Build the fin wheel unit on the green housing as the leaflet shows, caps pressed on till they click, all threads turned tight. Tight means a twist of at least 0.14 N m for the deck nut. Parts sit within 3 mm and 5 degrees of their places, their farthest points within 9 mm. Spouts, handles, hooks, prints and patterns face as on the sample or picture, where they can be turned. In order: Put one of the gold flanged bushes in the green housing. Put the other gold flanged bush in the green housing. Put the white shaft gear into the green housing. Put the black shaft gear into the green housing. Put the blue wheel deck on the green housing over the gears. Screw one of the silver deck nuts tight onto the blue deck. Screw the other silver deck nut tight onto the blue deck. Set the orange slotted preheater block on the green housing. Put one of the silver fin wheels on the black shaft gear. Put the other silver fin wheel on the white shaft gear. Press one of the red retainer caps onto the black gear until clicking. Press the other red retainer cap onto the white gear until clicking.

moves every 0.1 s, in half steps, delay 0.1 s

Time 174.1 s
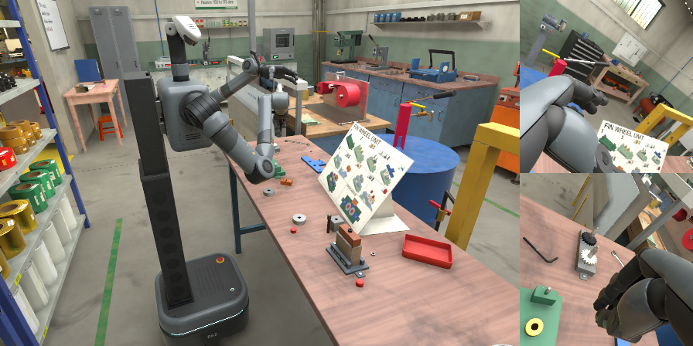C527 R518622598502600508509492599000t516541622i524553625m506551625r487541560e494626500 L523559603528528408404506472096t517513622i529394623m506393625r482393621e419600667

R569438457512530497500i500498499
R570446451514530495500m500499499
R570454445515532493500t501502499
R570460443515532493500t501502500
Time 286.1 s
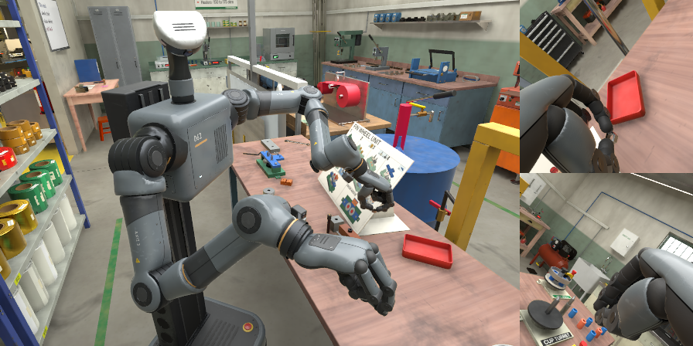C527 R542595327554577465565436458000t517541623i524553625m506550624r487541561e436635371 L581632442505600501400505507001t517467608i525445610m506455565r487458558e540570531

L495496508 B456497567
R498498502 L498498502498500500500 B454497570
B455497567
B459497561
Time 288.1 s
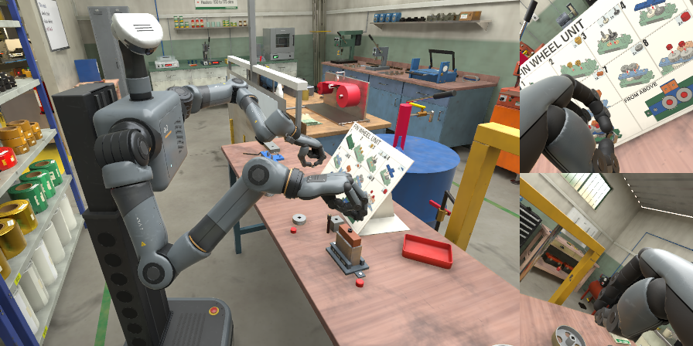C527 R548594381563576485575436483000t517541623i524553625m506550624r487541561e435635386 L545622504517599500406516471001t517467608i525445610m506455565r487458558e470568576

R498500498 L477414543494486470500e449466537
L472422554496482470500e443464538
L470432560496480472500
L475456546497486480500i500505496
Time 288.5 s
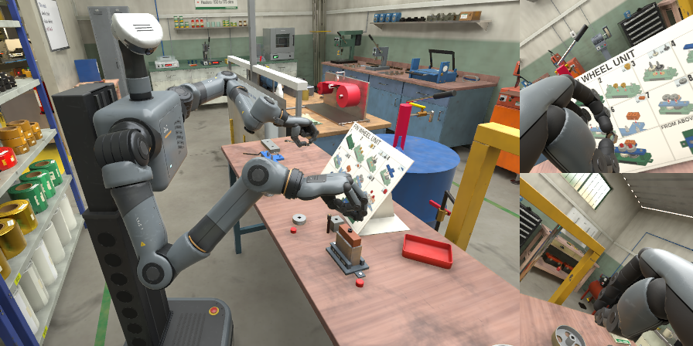C527 R548594381563576485575436483000t517541623i524552625m506550624r487541561e434635386 L540603514539592499415535460001t517467608i525445610m506455565r487458558e459561584

L486480529499492490500
L493490520500494494500
L493490518500494494500
L491488517500494494500
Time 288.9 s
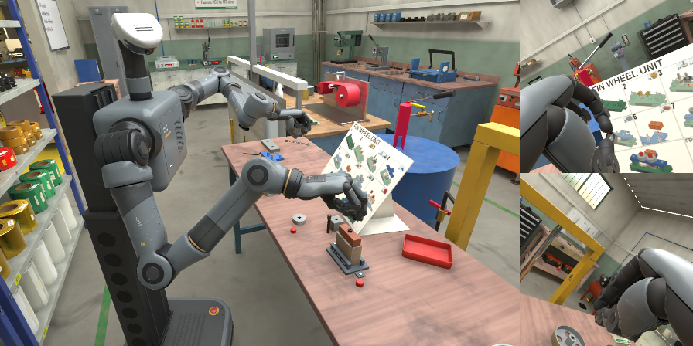C527 R548595380563576485575436483000t517541623i524552625m506550624r487541561e434635386 L537598520547588501422542454001t517468608i525445609m506455565r487458558e451558588

L491488519500496494500
L491490513500498494500e483524511
L491490511498496494500e487564511
L489492521499494492500e481592513
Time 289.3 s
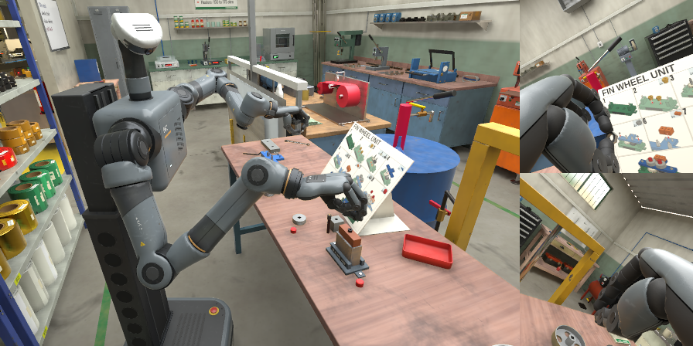C527 R547594380563576485575436483000t517541623i524552625m506550624r487541561e434635386 L535596524551586502425546452001t517468608i525445609m506455565r487458558e447559589

L486488533501490490500e471608510
L481486541501488488500e464620502
R500498502 L479486545501488488500e459622491
L479486547501488486500e455624479
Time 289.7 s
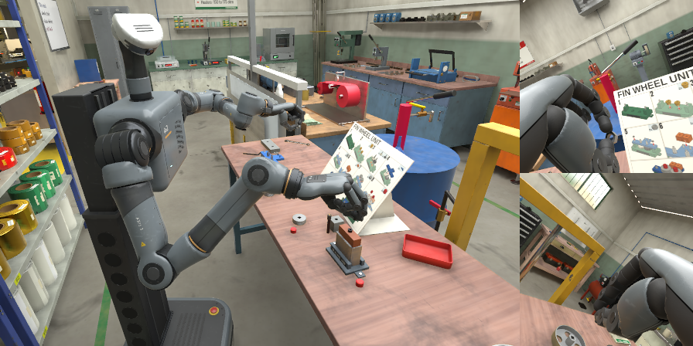C527 R548594380563576485575436483000t517541623i524552625m506550624r487541561e435635386 L532593531557582506432550447001t517468608i525445609m506455565r487458558e442581591

L472486560501484484500e443656452
L465486580501478484500e430676415
R498500498 L460492591503474488500e433662389
L458498593504474494500e445622388
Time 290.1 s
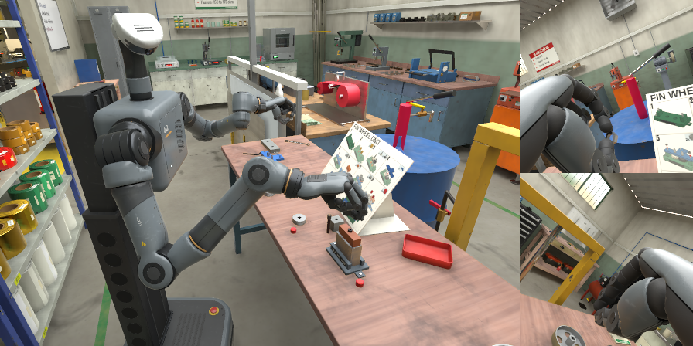C527 R548594381563576485575436483000t517541623i524552625m506550624r487541561e435635386 L526590547563576514445557439001t517468608i525445609m506455565r487458558e429613581

L460506591502474498500e452578411
L462514590502474500500e451538453
L462522590502474502500e449512485
L462526590500476504500e450504495
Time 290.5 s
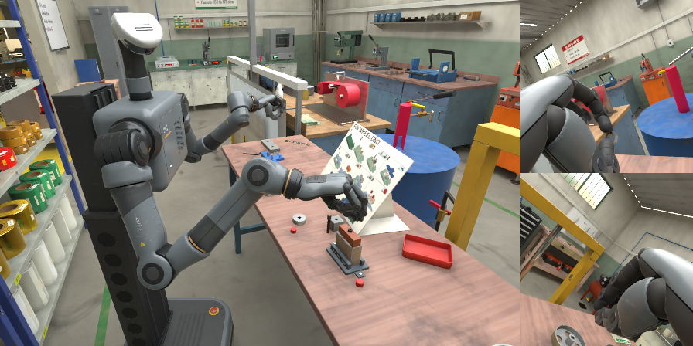C527 R548595380563577485575436483000t517541623i524552625m506550624r487541561e434635386 L516592568560576527458558430001t517468608i525445609m506455565r487458558e417631563

L464534588495476508500t502495498i500504499e460500495
L466542586491476513500e474500496
L471548580489478519500e486500497
L471556578486478523500e494500498
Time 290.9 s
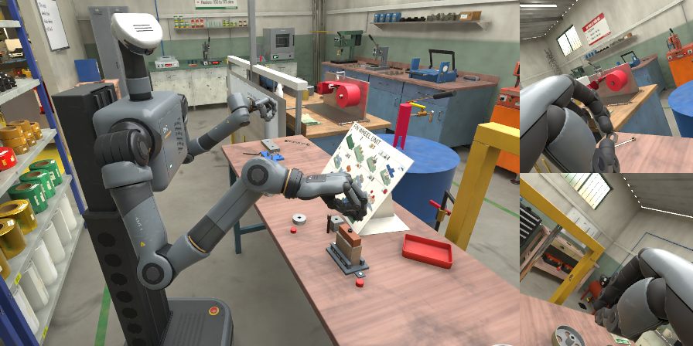C527 R547594380563576485575436483000t517541623i524552625m506550624r487541561e435635386 L508600587548581533467551421001t518468608i525445610m506455565r487458558e408631562

L473564574482478523500e498500498
L475572568481480521500e500502498
L478580559478482523500e502502498
L483586551476484522500
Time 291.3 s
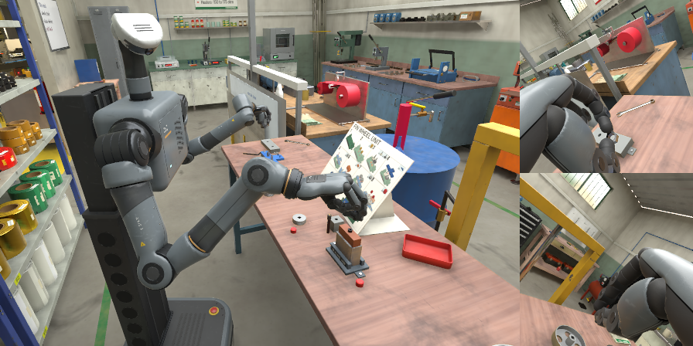C527 R548595381563576485575436483000t517541623i524552625m506550624r487541561e434635386 L501615603529592526472534410001t518468608i525445610m506455565r487458558e407632561

L487590543476486522500
L490594535476488524500
L494592524478490523500
L499584516481492519500e516500501
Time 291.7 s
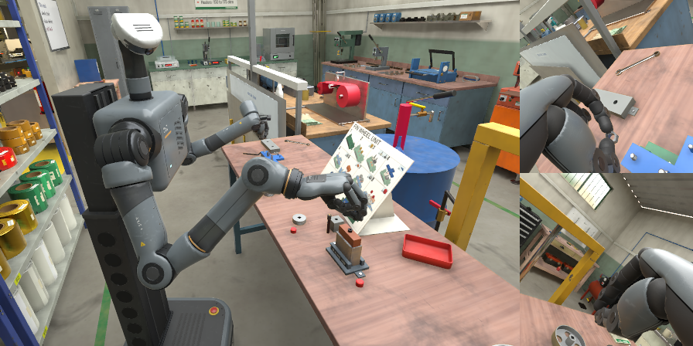C527 R548594381563576485575436483000t517541623i524552625m506550624r487541561e434635386 L498636611510599511477513403001t518467608i525445610m506455565r487458558e409633560

L499564510485494515500
L500538506489496509500
L500518500
L498506500498500502500
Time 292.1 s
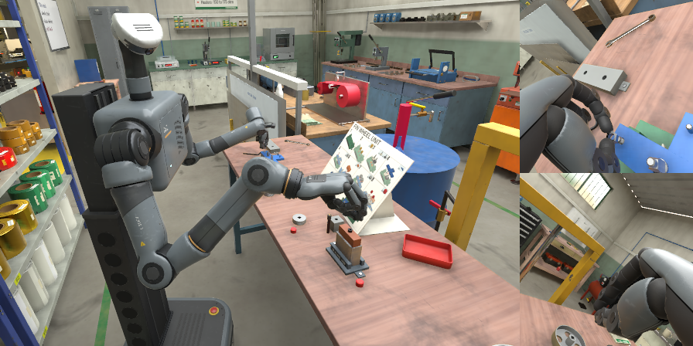C527 R548594381563576485575436483000t517541623i524552625m506550624r487541561e434635386 L497648613500600500481500402001t518467608i525445610m506455565r487458558e412633560

hold
Rt500502499 L500498500
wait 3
Ri500498500
hold
hold
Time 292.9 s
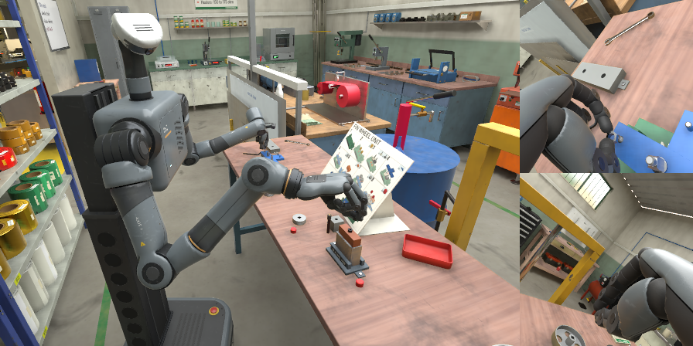C527 R548594380563576485575436483000t516541622i524552625m506550624r487541561e434635386 L497648612500600500480500402001t518467608i525445610m506455565r487458558e413633560

L502502504
Ri500498499 L503504508500498498500
L501508508
Ri500498499 L500510502
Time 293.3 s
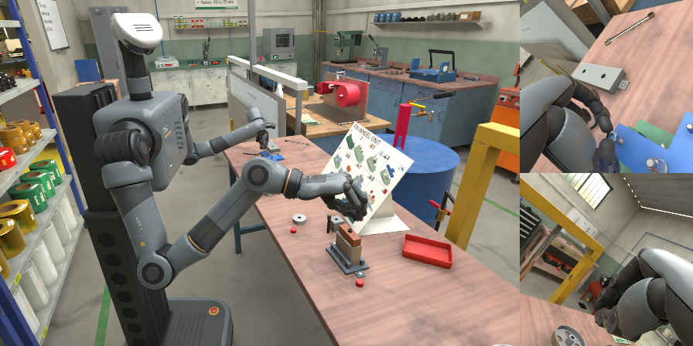C527 R548594380563576485575436483000t516541623i524552625m506550624r487541561e434635386 L498649613500600500481500402001t518467608i525445610m506455565r487458558e413633560

L500508500
L500508500
Rt501503500 L500508500
L500508500
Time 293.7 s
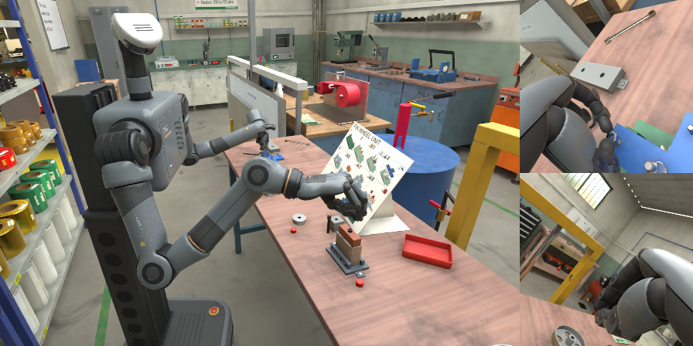C527 R548594380563576485575436483000t516541623i524552625m506550624r487541561e434635386 L498651614501600500481500402001t518467608i525445610m506455565r487458558e413633560

L500506500
Rt501503499i500497499 Lt501494498i500505497
hold
hold
L502502498500506500500t501492497i500507496
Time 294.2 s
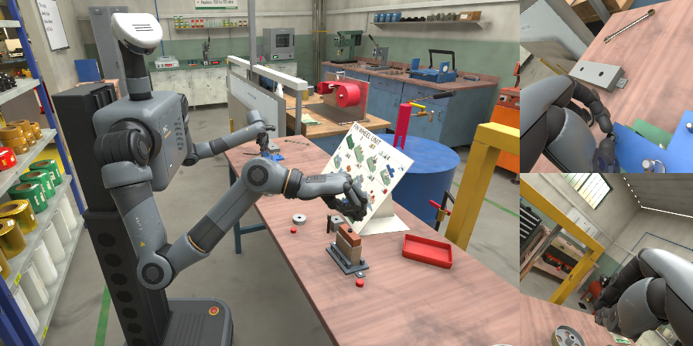C527 R547594380563576485575436483000t517541623i524552625m506550624r487541561e434635386 L498652614501600500481500402001t518468608i525445610m506455565r487458558e412633560

L502502496500514500500t501490496i499508495r500499499
L502502496500524500500m500500499
Ri500498499 L504502498500536500500r500499499
L504502498500560502500i499509494r500500499e450480523
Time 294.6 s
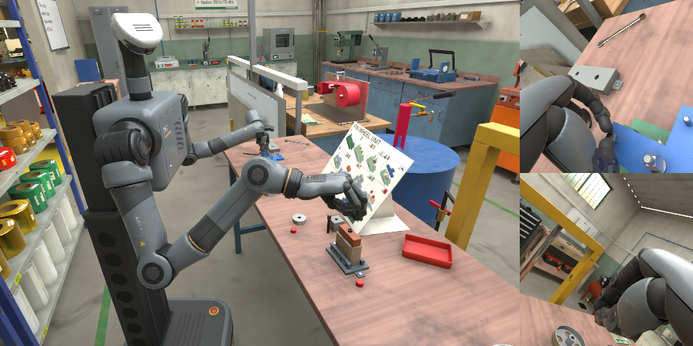C527 R548594381563576485575436483000t517541623i524552625m506550624r487541561e434635386 L498652614501600500472501404001t517467608i525445610m506455565r486457558e410633560

L504502498500582502500
L504502498500592500500
Rt500502499 L504502498500590498500
L504502498500572498500
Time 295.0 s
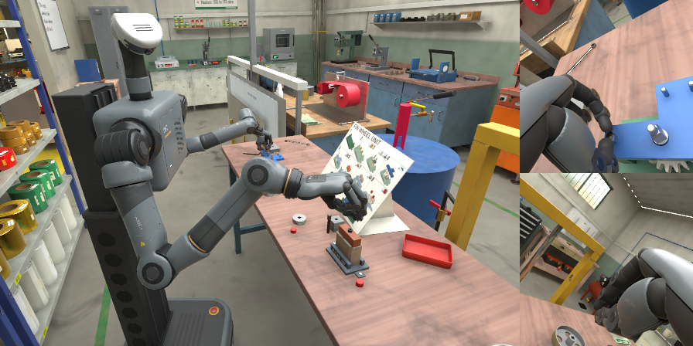C527 R547594381563576485575435483000t517541623i524553625m506550624r487541561e434635386 L499651614500600500426500432000t517467608i525444610m506455564r486457557e399627566

L502502498500552500500
L502502498500528500500
hold
hold
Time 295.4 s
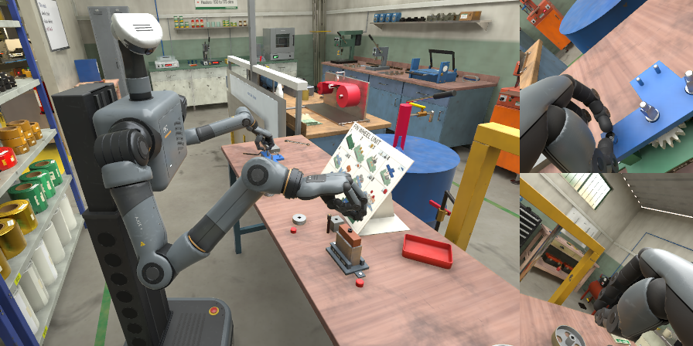C527 R547594381563576485575436483000t516541623i524552625m506550624r487541561e434635386 L500651614501600501406501467000t516467608i525444610m506455564r486457557e395621572

Rt501503500i500497499 L500502498500500500500t502493497i499507496
L502504496t501498499i500503499
L517504485t500501500i500499500
L528504478t500501500i500498500
L518502507t501501500i500496501
